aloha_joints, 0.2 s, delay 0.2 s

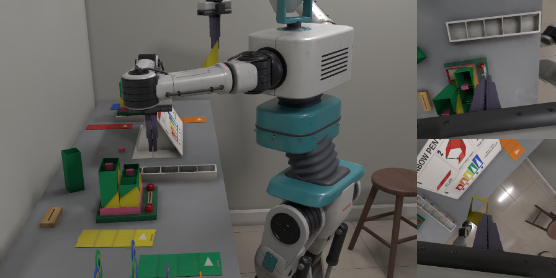R joints 126 27 -109 68 -60 101 51, 524 -200 400, 0 0 -100, -23 -97 0, 0. L joints 88 69 -88 121 -91 90 6, 380 299 169, 0 0 -100, -72 -69 0, 2. Torso joints 386. Base. Camera -690 1328 719, 60 -73 -34, -78 -63 -2
[1.533, 1.207, -1.539, 2.110, -1.581, 1.573, 0.098, 0.01, 2.197, 0.476, -1.902, 1.181, -1.048, 1.762, 0.891, 0.00, 0.386, 0.000, 0.000, 0.000]

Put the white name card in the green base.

[1.533, 1.212, -1.538, 2.114, -1.581, 1.573, 0.100, 0.00, 2.198, 0.473, -1.901, 1.186, -1.050, 1.760, 0.892, 0.00, 0.386, 0.003, 0.000, 0.173]
